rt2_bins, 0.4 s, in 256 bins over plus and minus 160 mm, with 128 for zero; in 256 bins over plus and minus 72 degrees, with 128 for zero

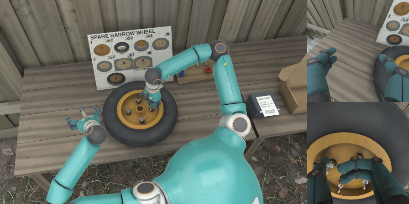R 447 -78 84, 1 0 -100, -100 -8 -1, 40, tips 0 -79 142, 12 -21 97, -12 -22 98. L 543 229 199, 81 -11 -58, -14 -99 -1, 105, tips 0 62 145, 12 -60 147, -12 -60 147. Base. Camera -115 395 1246, 42 -36 -84, -64 -77 1

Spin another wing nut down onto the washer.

0 128 127 150 128 128 128 178 128 128 128 128 128 128 128 128 128 128 128 128 128 128 128 44 128 128 128 128 128 128 128 128 128 128 128 128
